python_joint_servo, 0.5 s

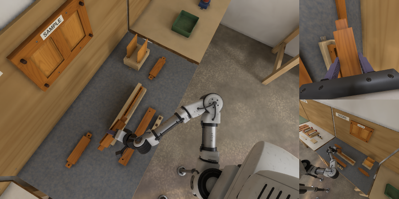R joints 62 108 -90 137 54 -61 -13, 724 73 171, 73 14 -67, 64 21 74, 50. Torso joints 652. Base. Camera 527 160 1143, 16 -35 -92, -79 -61 9
arm.servo_j([1.087, 1.885, -1.565, 2.396, 0.944, -1.070, -0.234])
arm.gripper.move(0.050)
torso.move(0.652)
base.move(0.000, 0.000, 0.000)

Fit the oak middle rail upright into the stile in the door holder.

arm.servo_j([1.288, 1.881, -1.551, 2.419, 0.857, -0.918, -0.667])
arm.gripper.move(0.040)
